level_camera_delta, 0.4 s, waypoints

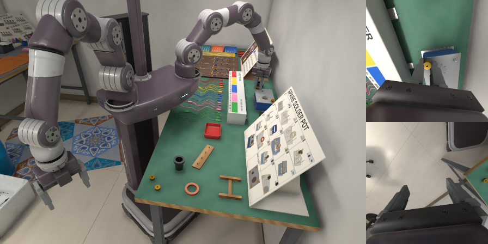R -329 542 403, 0 100 0, 70 0 71, 94. L 448 604 1200, 0 100 0, 86 0 -51, 20. Base. Camera 1482, 0 58 81, 100 0 0

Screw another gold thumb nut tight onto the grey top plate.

R500500500500500500500 L500500501500501500510 B500500500
